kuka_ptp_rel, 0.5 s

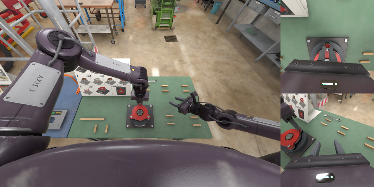R joints 77 87 -127 123 8 -6 -117, 433 -227 137, 64 50 -59, 61 -79 0, 46. L joints 98 3 -128 90 -53 8 -10, 442 0 88, 0 0 -100, -11 -99 0, 12. Torso joints 890. Base. Head 0 57. Camera 125 -2 708, 54 0 -84, 0 -100 0

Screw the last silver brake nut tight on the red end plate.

R: PTP_REL {A1 0.11, A2 0.14, A3 0.01, A4 0.17, A5 -0.14, A6 -0.06, A7 -0.03}
L: PTP_REL {A1 1.70, A2 -1.22, A3 -2.23, A4 0.43, A5 2.35, A6 1.59, A7 -56.19}
L: GRIP(0.3)
